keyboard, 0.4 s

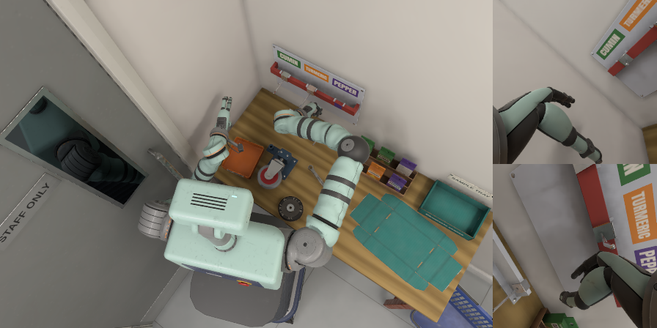R 69 1365 674, 43 90 -5, 50 -19 84, 17, tips 13 19 104, 13 60 105, 6 36 62. L -253 1284 678, 6 76 64, -7 65 -76, 81, tips 13 10 103, 18 -89 104, 3 -90 105. Base. Camera 2406, -14 93 34, 99 15 0

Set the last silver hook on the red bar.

R> d17 f88 w11 k1 l2
